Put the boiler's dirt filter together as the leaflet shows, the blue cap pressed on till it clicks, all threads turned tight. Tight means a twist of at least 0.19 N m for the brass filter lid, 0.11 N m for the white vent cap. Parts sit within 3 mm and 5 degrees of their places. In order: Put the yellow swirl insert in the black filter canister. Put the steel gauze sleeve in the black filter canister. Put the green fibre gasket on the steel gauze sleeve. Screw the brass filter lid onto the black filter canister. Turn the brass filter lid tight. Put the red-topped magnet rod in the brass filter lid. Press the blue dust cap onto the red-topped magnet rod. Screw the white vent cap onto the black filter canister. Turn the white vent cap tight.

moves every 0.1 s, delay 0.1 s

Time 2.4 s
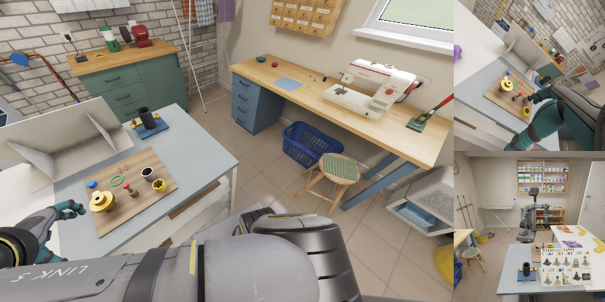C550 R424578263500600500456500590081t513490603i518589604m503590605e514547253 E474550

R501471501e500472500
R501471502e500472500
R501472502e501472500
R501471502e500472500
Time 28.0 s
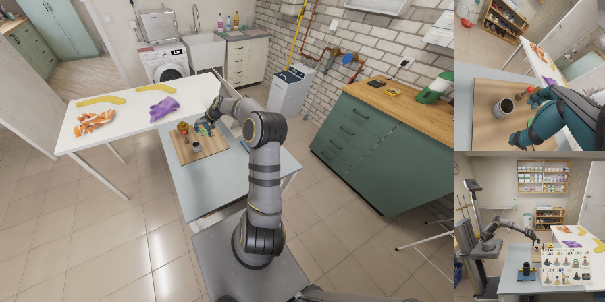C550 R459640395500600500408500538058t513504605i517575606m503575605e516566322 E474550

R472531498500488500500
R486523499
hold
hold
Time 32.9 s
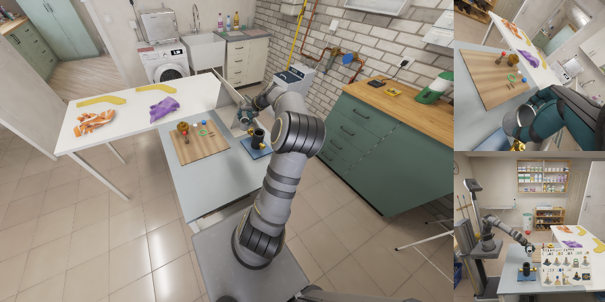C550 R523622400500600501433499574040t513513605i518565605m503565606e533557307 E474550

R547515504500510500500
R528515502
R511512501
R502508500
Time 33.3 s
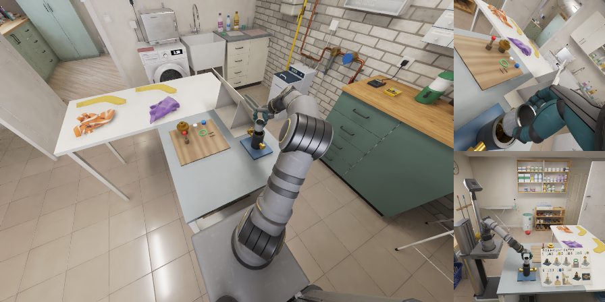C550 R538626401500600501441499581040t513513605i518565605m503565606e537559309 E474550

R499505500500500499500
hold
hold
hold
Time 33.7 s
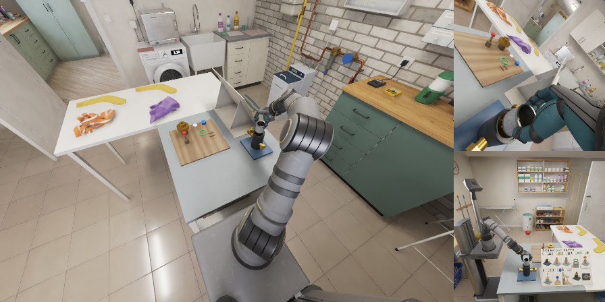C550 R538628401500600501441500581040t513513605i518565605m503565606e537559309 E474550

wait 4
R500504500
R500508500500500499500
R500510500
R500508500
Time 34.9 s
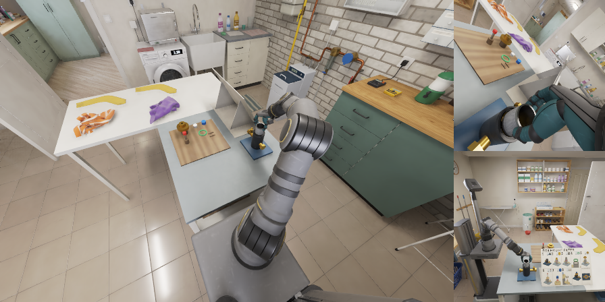C550 R538632401501600501442500581040t513513605i518565605m503565606e538560310 E474550

R499516500
R500515500
R500511500
hold
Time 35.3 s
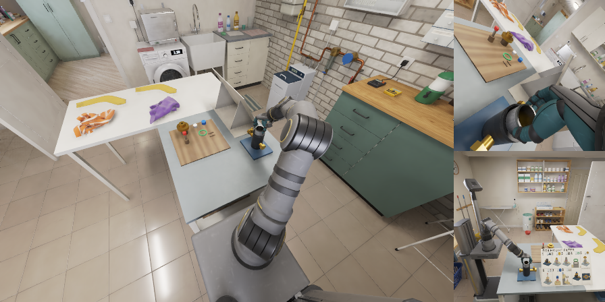C550 R538637401501600501441500581040t513513605i518565605m503565606e538561311 E474550

hold
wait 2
R500499501t500505500i500497500m500498500
Rt499500500i500499500m500499500
Rt500499500i500501500m500501500
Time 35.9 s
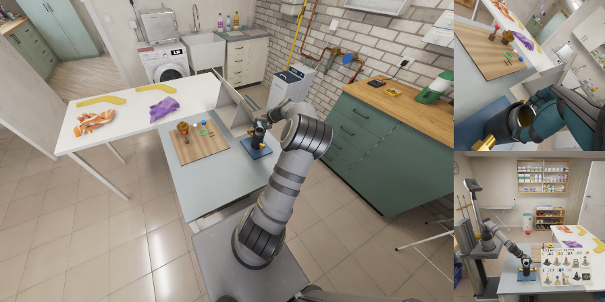C550 R538638401501600501441500581041t513512605i518566605m503565606e539561311 E474550

R500497500t500499500i500502500m500502500
R500488500t500498500i500503500m500503500
R500480500t500497500i500503500m500503500
R499481500t500494500i500506500m500507500
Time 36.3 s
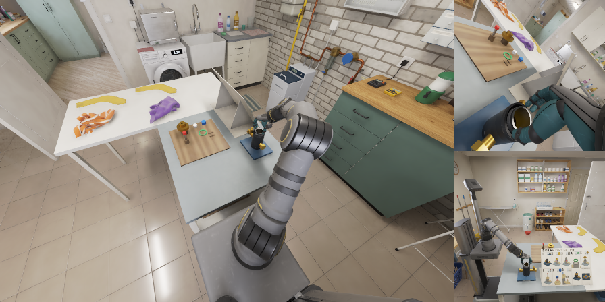C550 R538635401501600501442500581046t513509605i518568605m503568606e538560310 E474550

R499488500
hold
hold
hold
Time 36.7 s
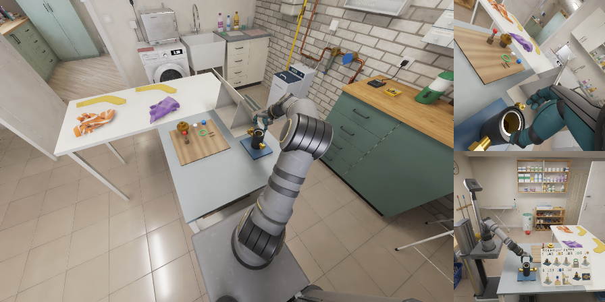C550 R538632401501600501441500581056t513504605i518573605m503574606e537559310 E474550

hold
Ri500501500m501499499
Rt500497500i499505500m501488496
Rt500491500i497511500m501471483
Rt500487499i495513499m501467468
Rt500488498i496510498m501475465
hold
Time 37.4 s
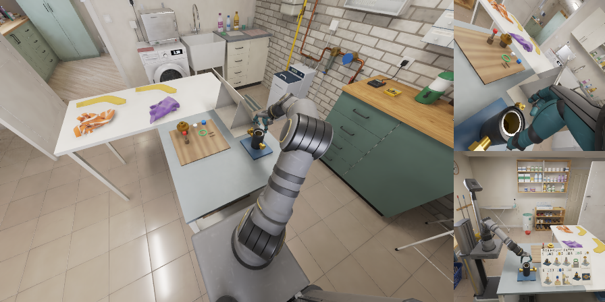C550 R538632401501600501441500581057t513494605i514586605m504542582e537559310 E474550

hold
Rm500499495
Rm500500496
hold
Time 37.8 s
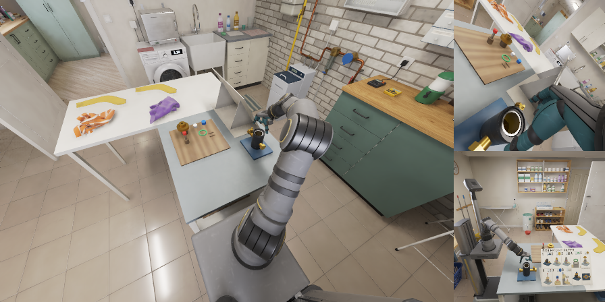C550 R538632401501600501441500581058t513490603i513585605m505536565e537559310 E474550

hold
hold
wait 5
R491494503t500502501i500502500
R481489506500501500500t500504501i500499500
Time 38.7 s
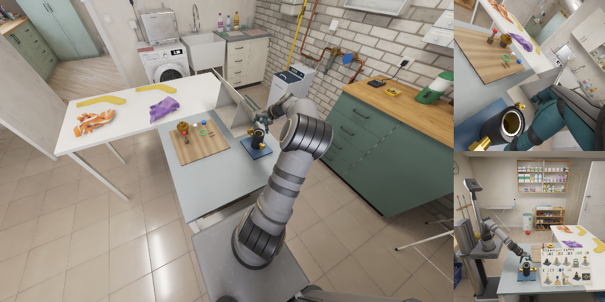C550 R537632401501600501442500581059t513490603i513586605m505536563e537559310 E474550

R469488510
R463491512500502500500t500506501i499496501
R459495513500502500500t500506501i500495501
R458498514500502500500t500509502i500491502m500500498
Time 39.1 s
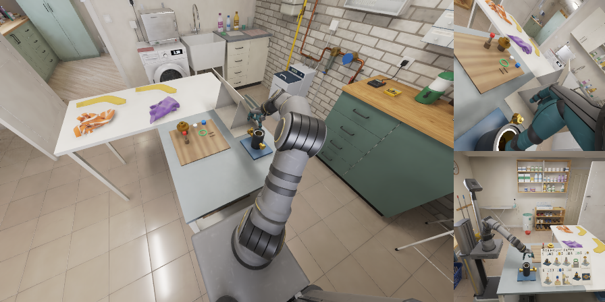C550 R527629405501600500443500582051t513496604i513583606m505536563e533559311 E474550

R458500514500502500500t500503499i500497498m500501500
R458502514500502500500t500502500i499500500
R458503513500503500500t500505500i500497500m500500499
R458505513t500500497i500499495m501500500
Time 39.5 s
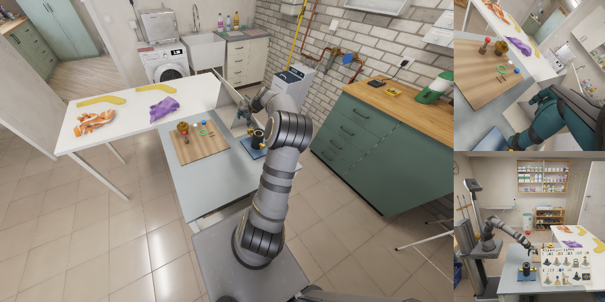C550 R513629409502600500445501583045t513501605i512579606m505537562e528560314 E474550

R458506513501502500500t500502494i500498494
R458507513501502500500t500500493i500500493m500500501
R458508513501502501500t500502494i500498494
R459509513500502501500t500504493i500496494
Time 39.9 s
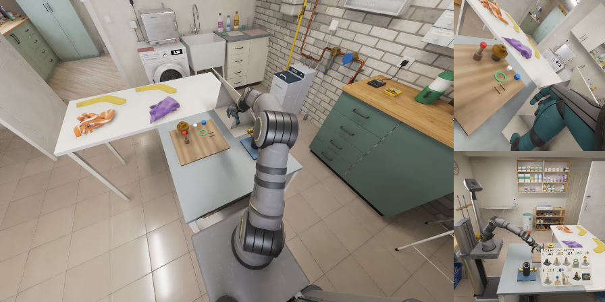C550 R500631413502600500447500585040t513503598i513575599m505537562e522562317 E474550

R459511513500502501500t500505493i500496494
R460512513500502500500t500505494i500496495
R460514513500502500500t500504497i500496497
R461515513500503500500t500505498i500496498
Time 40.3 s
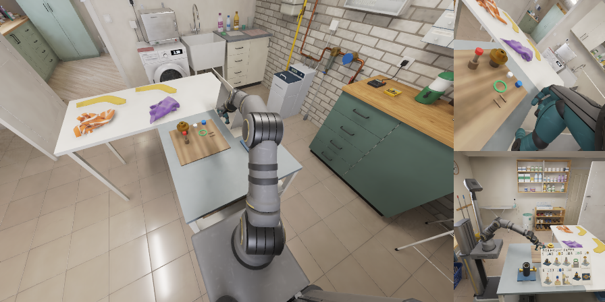C550 R487635417501600500449501586031t513509591i513569592m505537562e515566322 E474550

R462517512i500496499
R463519512501502500500t501505500i501495500
R464521511501502500500t500503500i500499500
R465524511501502500500t500503500i500498500m500500499
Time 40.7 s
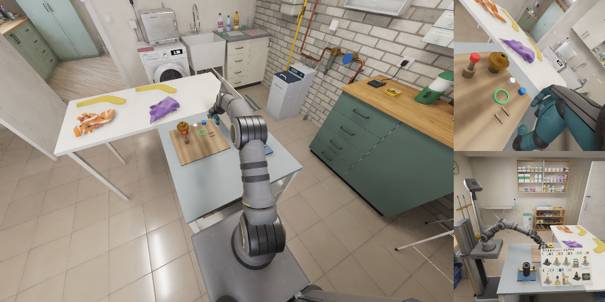C550 R474641421501600500451501587023t514515591i513564591m505537562e508573327 E474550

R467527510500502500500t500499500i500498500m501500500
R470530510500502501500t500502500i500495500m501500500
R474533509500502500500i501495500m500500501
R478536508500502500500t501506500i501495500
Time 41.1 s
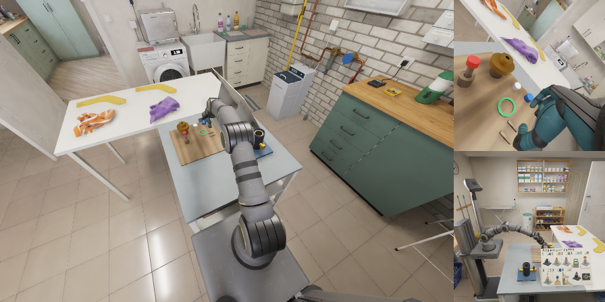C550 R464650424501600500453501588020t513516591i514561591m506537562e501583331 E474550

R484538505500502500500t501509500i500495500
R489539504501502501500t501505500i500495500
R495532502501502501500t500501500
R498523501t500500499
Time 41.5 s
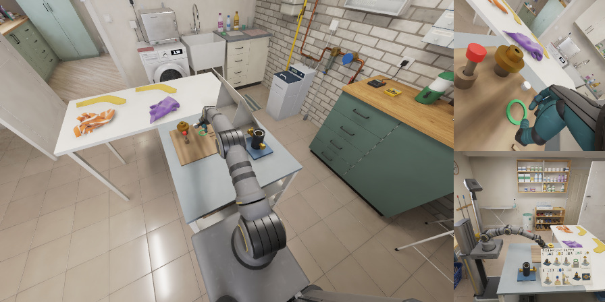C550 R460663426501600500455500589011t514523591i514555592m505537563e498592333 E474550

Rt500501500i500499500
R500504500t500500499
Rt500502499i500496499m500500499
Rt500501500i500499500
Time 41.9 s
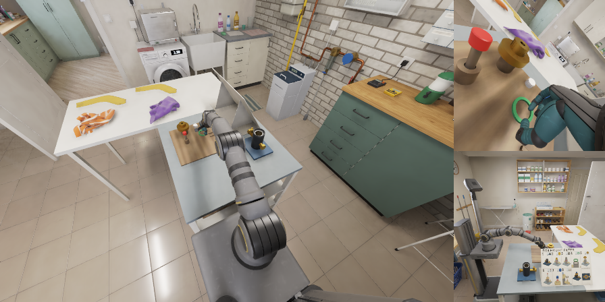C550 R459666426500600500456500590010t514523590i515554591m505537563e498593334 E474550

Ri500498499
Ri500502501
Ri500501500m500500501
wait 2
R501505499
R501511499499500500500
R501516499
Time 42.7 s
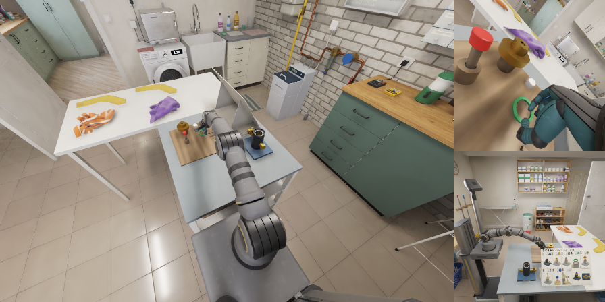C550 R459666426500600500456500590008t514524590i515554591m505537563e498594334 E474550

R500515499
R500512500
R500509500
hold
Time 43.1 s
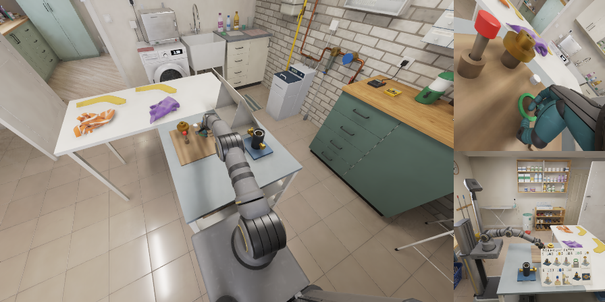C550 R459671426500600499456501590008t514524590i515554591m505537563e497597334 E474550

hold
Rt501501500
Rt500505500i500496501
hold
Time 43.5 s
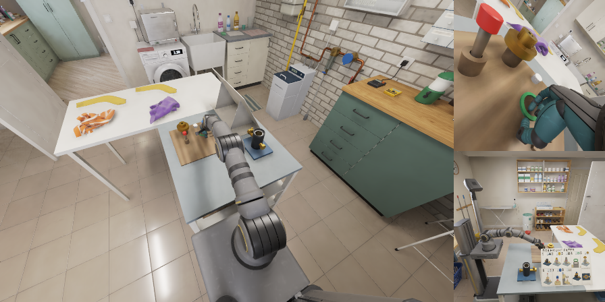C550 R459672426500600499456501590007t514525590i515553591m505537563e497597335 E474550

Rt500504500i500496501
Ri500495500
Ri501495500
Rt500502500i500495500
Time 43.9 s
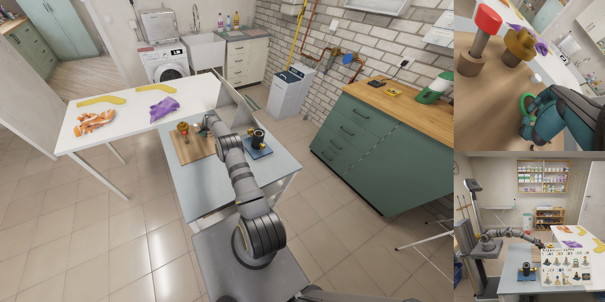C550 R459672426500600500456500590001t514529590i515549591m505537563e497597334 E474550

Rt500503500i500495500
Rt500504500i500496500
Rt500501500i500496500
Rt500501499i500498499m500500499
Rt501502498i501497498m500500497
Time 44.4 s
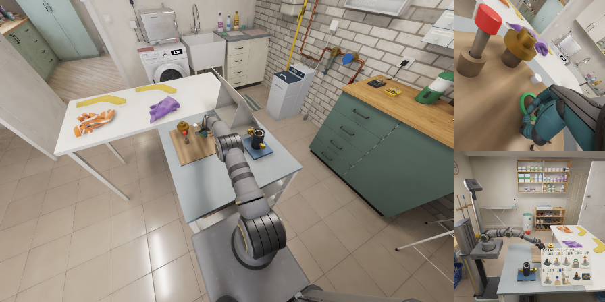C550 R459671426500600500456500590000t514531591i516546592m505537563e497597335 E474550

Rt501503498
Rt501504498i501496498m500500497
Rm500500497
hold
Rm500500497
hold
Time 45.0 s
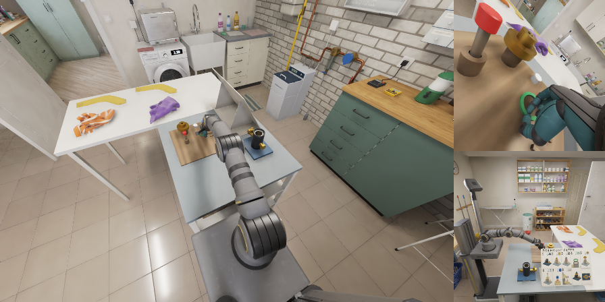C550 R459672426500600500456501590000t515531590i516545591m505537557e497597334 E474550

hold
R500499499m500500498
R500496499
R500492499
R501486499500501500500
R504473498500506500500
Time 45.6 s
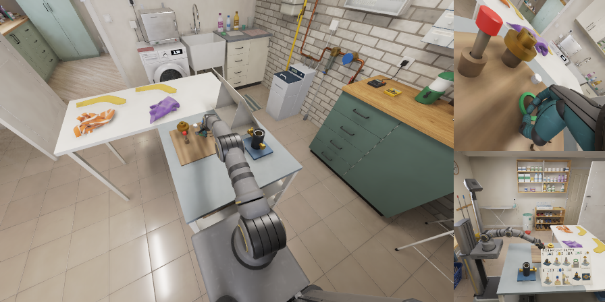C550 R459670426500600499456501590000t515531590i516545591m505537555e497596334 E474550

R509460496500512500500
R518448493500518500500
R529444489500521500500
R540447485500523500500
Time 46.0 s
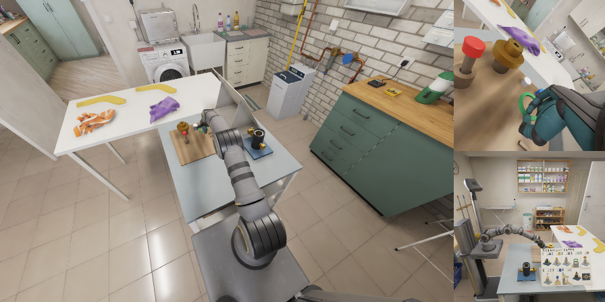C550 R462658424500600499468501595000t515531590i516545591m505537554e496583329 E474550

R549453482500524500500
R555460479500524499500
R559466478500524499500
R561472476500524499500
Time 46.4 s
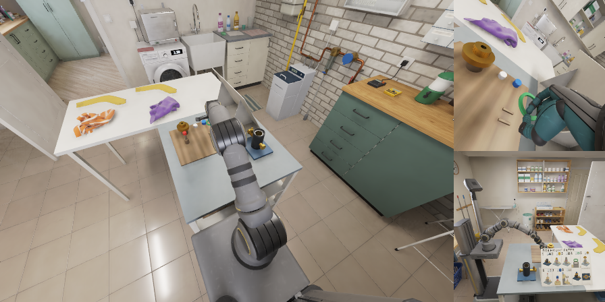C550 R478643419500600500493500600000t515531590i516545591m505537554e496568319 E474550

R563477476499524500500
R565481475499524500500
R566484475499524500500
R566488475499524499500
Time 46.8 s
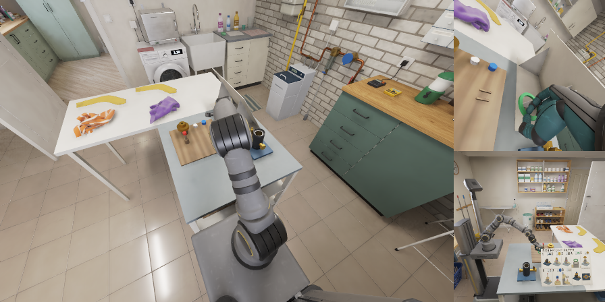C550 R498635411499600500520500598000t515531590i516545591m505537554e498560310 E474550

R566491475500524499500
R567495475500524499500
R566499475500523499500
R560506478499522500500
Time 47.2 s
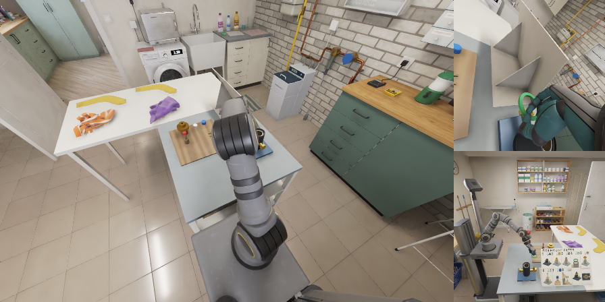C550 R519633403499600501545500589000t515531590i516545591m505537554e500556305 E474550

R551512481499520500500
R534515488499514500500
R518514493
R506510498
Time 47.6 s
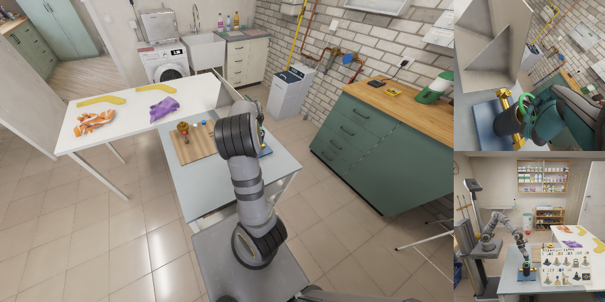C550 R534636397499600500562500578000t515531590i516545591m505537554e500556306 E474550

R501507500
hold
hold
hold
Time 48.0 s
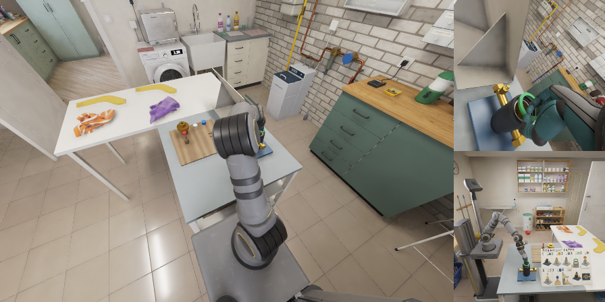C550 R535638397499600500563500578000t515531590i516545591m505537554e500557307 E474550

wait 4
R501503499501500500500
R501507498502500501500
R501508498
R501507500
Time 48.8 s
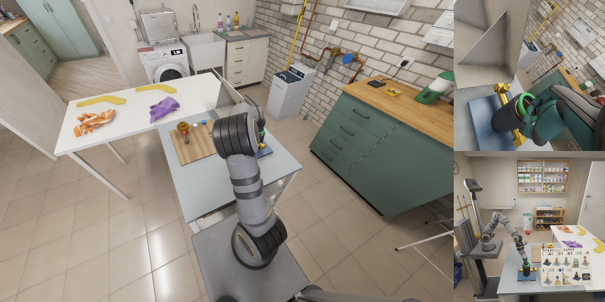C550 R535640396499600501563500578000t515531590i516545591m505537554e500557307 E474550

R501505501
R501504501
R500503501
R500502501
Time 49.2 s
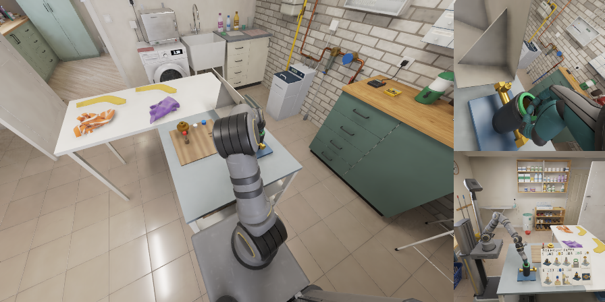C550 R535642396499600502563500578000t515531590i516545591m505537554e500557308 E474550

hold
hold
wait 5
R501500501t500502500i500498499
Rt499500500i500499500
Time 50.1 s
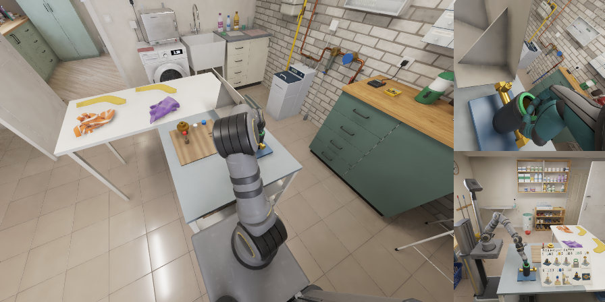C550 R535642397499600502563500578000t515531590i516545591m505537554e500558308 E474550

R501500502t500499500i500501500
R501500502t500498500i500502500
R501499501t500495500i499507500m500500502
R501498501t500497500m500500505
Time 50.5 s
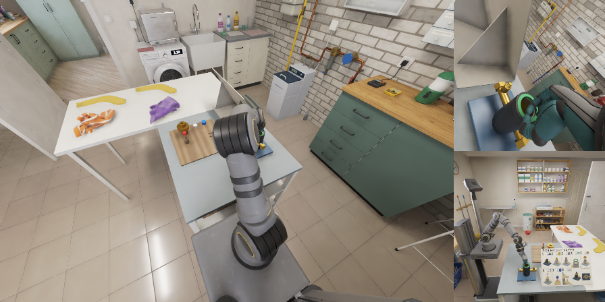C550 R536642397499600502563500578000t514530590i516546592m505537555e500558309 E474550

R501493500t500498500i499505500m500500505
R500488500m500500505
R500484500
R500483500
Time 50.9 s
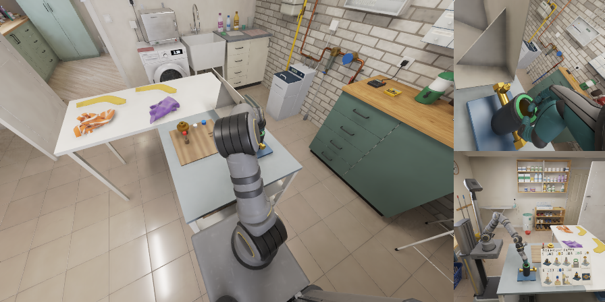C550 R536640397499600502563500578005t514527590i515552592m505536560e501557307 E474550

R500488500m500500502
hold
hold
hold
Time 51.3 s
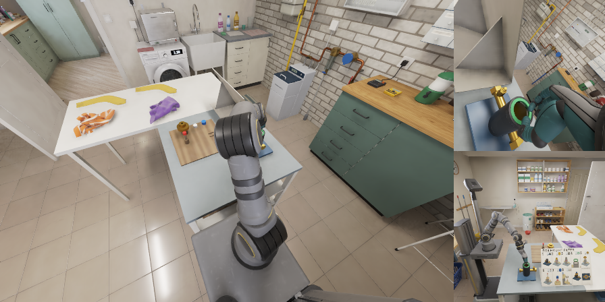C550 R536636397499600502563500578005t514527590i515553592m505536562e501556306 E474550

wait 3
Rt500499501i500501501
Rt501494507i499508509m499501508
Rt500482513i500522514m498511528
Rt501472513i501531511m498537540
Rt500470507i503525504m499549533
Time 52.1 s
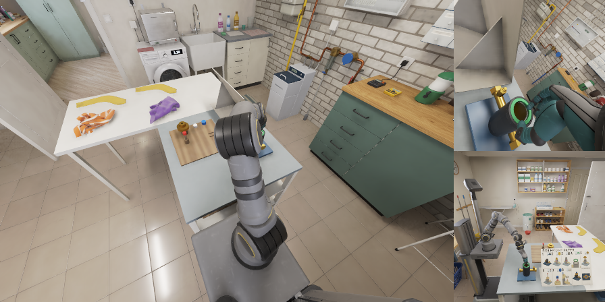C550 R536636397499600502563500578036t515511603i514574606m504545590e501556306 E474550

Rt498479501i503513500m500538516
Rt498489498i503506498m500521502
Rm500511500
hold
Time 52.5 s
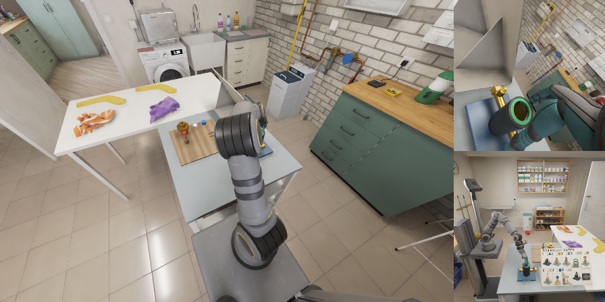C550 R536636397499600502563500578081t513491604i518588604m503586605e501556306 E474550

Ri500501500m500504500
hold
R496496502501499501500m500499499
R486489505502497502500m500499500
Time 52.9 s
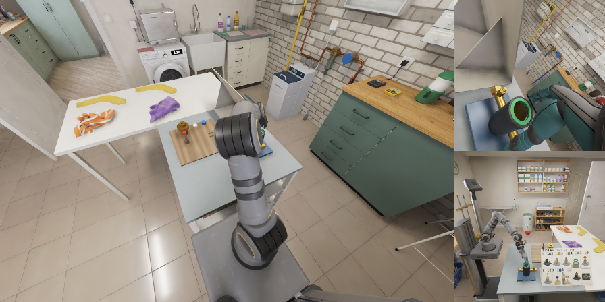C550 R536636397499600502563500578081t513490603i518589604m503589605e501556306 E474550

R472484509503495503500t500502501i500497501m500497500
R455483514505493504500
R443486518506491505500t500504501i500496501m500496500
R436489520506490506500t500507501i500499500m500499500
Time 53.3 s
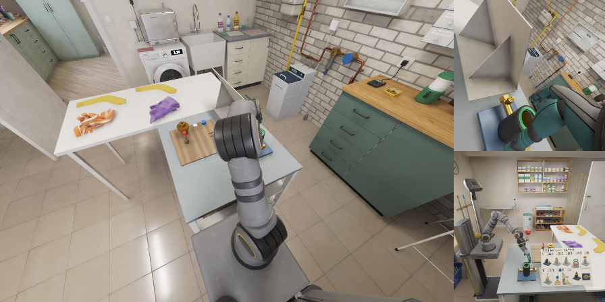C550 R524631401494600506558498582081t513492604i518586605m503586605e500555304 E474550

R434493520506490507500t500503500i500498500m500498500
R434495520505490507500t499503500i500498500
R433497520505490507500t500506501i500495501m500496500
R433499521505490507500t500501500i500497500
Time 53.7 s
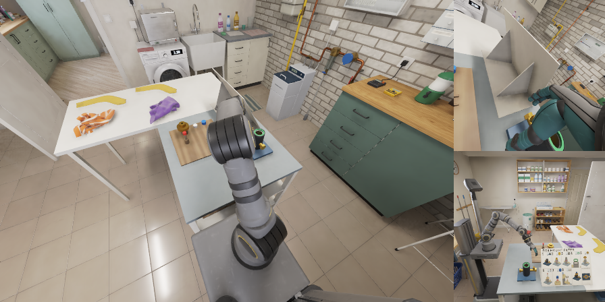C550 R502629407486598511548497588074t513497605i518583605m503584605e496557305 E474550

R434500521505490508500t500504500i500498500m500499500
R434502521505490508500t500499499m500498500
R434502521505490508500m500499500
R434504521505490508500t500504500i500497500m500497500
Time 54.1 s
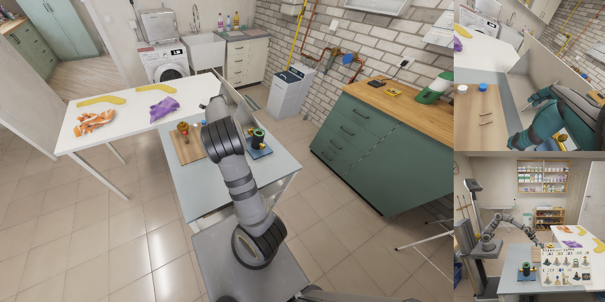C550 R480629414477596514539496592070t513499604i518581605m503581605e492561309 E474550

R434505521505490508500t500503500i500499500m500498500
R435507521505490508500t500503500i500496500m500495500
R435508521504490508500t500505500i500498500m500498500
R435510521504490508500t500502500i500499500
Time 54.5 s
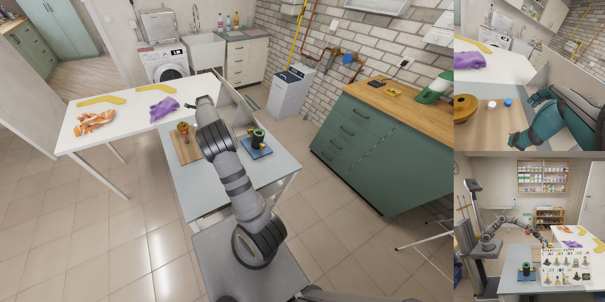C550 R458631421468593515528494596062t513503604i518577605m503578605e488569315 E474550

R435513521504490509500t500503500i500496500m500495500
R437517521504491509500
R442522520503491509500t500503500i500496500m500495500
R451528517503492508500i500500499m500499500
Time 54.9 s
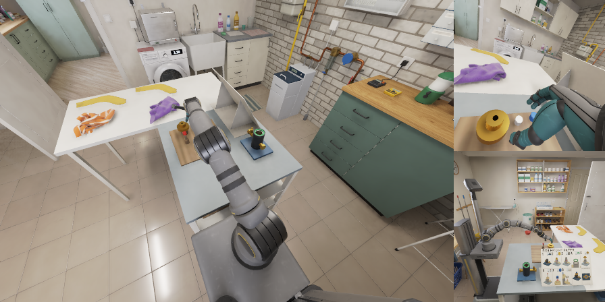C550 R437636428458589515519493598055t513505604i518574605m504573605e484584323 E474550

R465530512502493507500t500507500i500497500m500499500
R480526507t500501500i500499500
R492517504i500498500m500498500
Ri500499500
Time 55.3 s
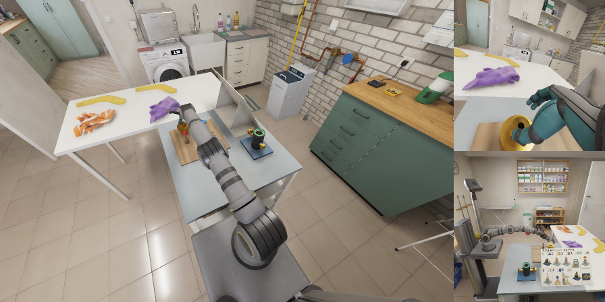C550 R427645430452587513513492599051t513509604i518572605m504572605e484598328 E474550

R501503501m500499500
hold
hold
hold
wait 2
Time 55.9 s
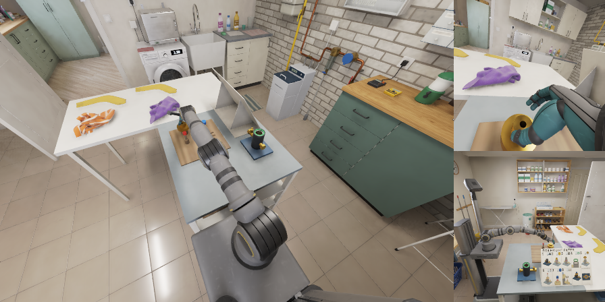C550 R427645431451586513513492599051t513508604i518571605m504571605e484599328 E474550

R501505499i500499500
R502510498t500502500i500498500m500498500
R502514498t500505500i500497500
R501513499t500503500m500498500
R501511500t500504500i500497500
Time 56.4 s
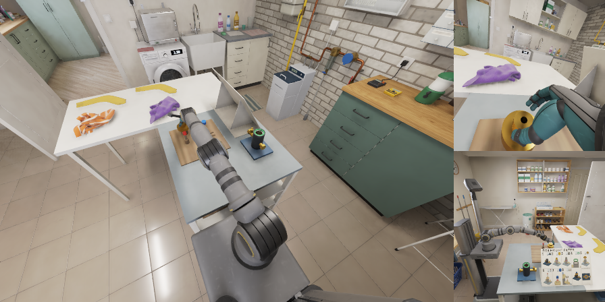C550 R428649430451586513513492599046t513511604i518569605m504570605e484598328 E474550

R500508501t500510499i500493499m500496499
R501506501t499504500i500495500m500495500
Rt499504500i500495500m500495500
R501501500t500498501i500496501m500496501
